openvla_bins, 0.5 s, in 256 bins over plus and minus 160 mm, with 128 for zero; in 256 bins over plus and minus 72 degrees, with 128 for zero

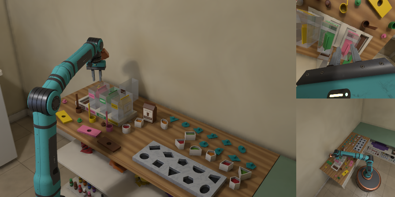R -315 -120 1946, -2 87 50, -100 -4 4, 30. Base. Camera 1103, 2 -87 -50

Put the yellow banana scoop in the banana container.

113 173 97 129 71 95 69 128 128 128
